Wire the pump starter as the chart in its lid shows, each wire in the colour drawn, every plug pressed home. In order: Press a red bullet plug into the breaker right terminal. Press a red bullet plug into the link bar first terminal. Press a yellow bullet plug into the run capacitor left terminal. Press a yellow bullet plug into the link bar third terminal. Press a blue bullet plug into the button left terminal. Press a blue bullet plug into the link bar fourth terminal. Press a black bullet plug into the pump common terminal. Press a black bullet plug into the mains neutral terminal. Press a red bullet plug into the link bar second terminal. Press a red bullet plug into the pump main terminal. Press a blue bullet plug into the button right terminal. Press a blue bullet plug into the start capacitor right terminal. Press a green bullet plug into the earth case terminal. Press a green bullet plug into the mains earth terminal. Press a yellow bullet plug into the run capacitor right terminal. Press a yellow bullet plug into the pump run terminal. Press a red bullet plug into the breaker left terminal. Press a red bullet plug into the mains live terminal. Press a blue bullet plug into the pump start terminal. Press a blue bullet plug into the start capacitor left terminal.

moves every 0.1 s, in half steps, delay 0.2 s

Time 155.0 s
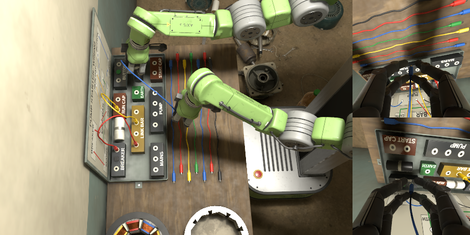C570 R452785396476597497514500401013t518486647i518514647m482507646r482490647e542732409 L498782353475597506477500403013t518515647i518486647m482490646r482508646e582751328

R488524497
R500512500
hold
R504500501
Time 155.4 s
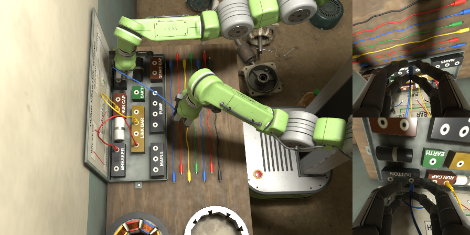C570 R446792395475597496514500401013t518486647i518514647m482507646r482490647e538732408 L498782353475597506477500403013t518515647i518486647m482490646r482508646e582751328

hold
hold
hold
R502504498506500501500
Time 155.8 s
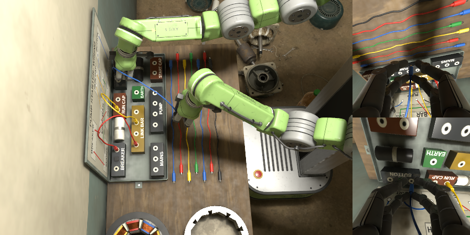C570 R446792395474597496514500401013t518486647i518514647m482507646r482490647e539732409 L498782353475597506477500403013t518515647i518486647m482490646r482508646e582751328

R503506497512500503500
R505506497510500502500
R502504498
R502506502
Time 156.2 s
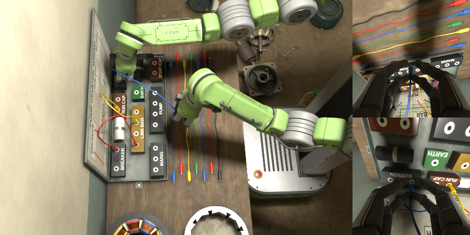C570 R446793395473596501514505401013t518486647i518514647m482507646r482490647e539732407 L498782353475597506477500403013t518515647i518486647m482490646r482508646e582751328

R502506502
R504508501
R504510499
R506516499
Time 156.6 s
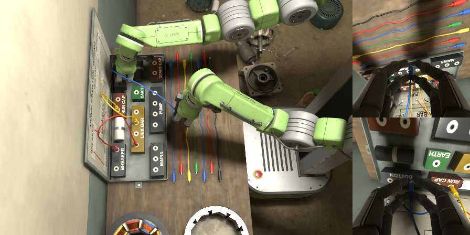C570 R446795395473596502514506401013t518486647i518514647m482507646r482490647e539733407 L498782353475597506477500403013t518515647i518486647m482490646r482508646e582751328

R508520500500500498500
L500500500
hold
Rr500511496
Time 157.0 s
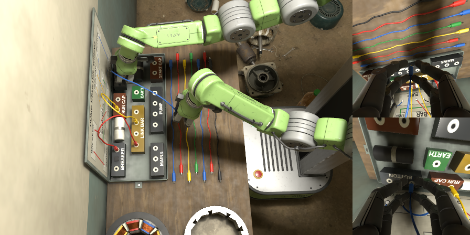C570 R446795395472596502514506401013t518486647i518514647m482506645r482489647e539733407 L498782353475597506477500403013t518515647i518486647m482490646r482508646e582751328

hold
R508516502m500491497
R512524503
R514532503
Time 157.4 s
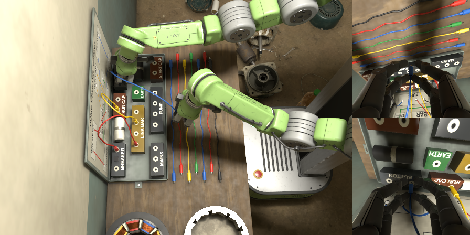C570 R445796395472596502514506401013t518486647i518514647m482506645r482489647e539733407 L498782353475597506477500403013t518515647i518486647m482490646r482508646e582751328

R516540503
R516548503
R516548503
hold
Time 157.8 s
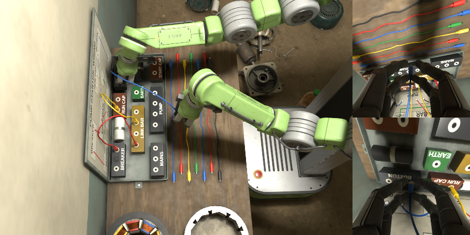C570 R446796394469595502514506401013t518486647i518514647m482506644r482488646e540734407 L499781353474596506477500403013t518515647i518486647m482490646r482508646e582751328

hold
R519552506
R521556507
R523556507
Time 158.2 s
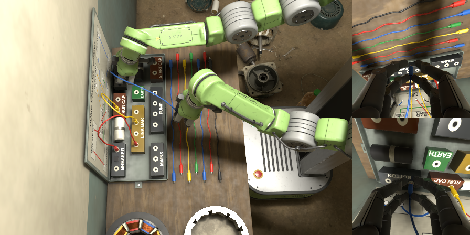C570 R445796394469595502514506401013t518486647i518514647m482505644r482488646e540735407 L499782353474596506477500403013t518515647i518486647m482490646r482508646e582751328

R521556507
hold
hold
hold
